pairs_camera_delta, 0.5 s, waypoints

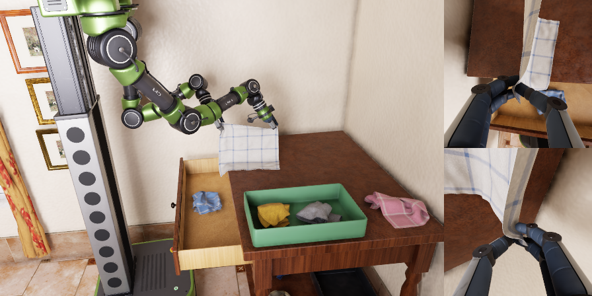R 246 -109 1576, 49 42 76, -27 -76 59, 0, tips 0 -4 145, 12 4 147, -12 0 146. L 0 -96 1579, 46 70 54, 6 58 -81, 0, tips 0 3 141, 12 -4 144, -12 -4 143. Base. Camera 1542, -5 -90 -43

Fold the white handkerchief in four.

R: position x=+3 y=+13 z=+65 rotation rx=+1.1 ry=+0.4 rz=-1.9 thumb thumb_x=+0 thumb_y=+31 thumb_z=-21 index index_x=+0 index_y=-26 index_z=-15 middle middle_x=+0 middle_y=-22 middle_z=-14 | L: position x=+2 y=+13 z=+66 rotation rx=+3.5 ry=-1.8 rz=-1.1 thumb thumb_x=+0 thumb_y=-19 thumb_z=-13 index index_x=+0 index_y=+17 index_z=-10 middle middle_x=+0 middle_y=+16 middle_z=-8 | base forward=+0 left=+0 turn_left=+0.0
